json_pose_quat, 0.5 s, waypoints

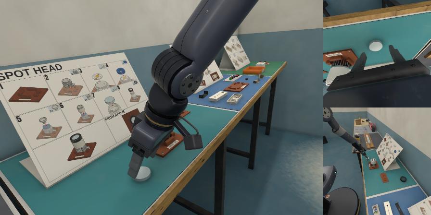R 480 340 46, 41 12 -90, -25 97 1, 68. Base. Camera 188 565 308, 65 -67 -35, -74 -67 -8
{"arm": {"position": [0.480, 0.340, 0.046], "rotation": [0.216, -0.124, 0.968, 0.033], "gripper": 0.068}, "base": [0.000, 0.000, 0.000]}

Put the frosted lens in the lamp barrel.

{"arm": {"position": [0.494, 0.341, 0.018], "rotation": [0.212, -0.121, 0.969, 0.028], "gripper": 0.058}}
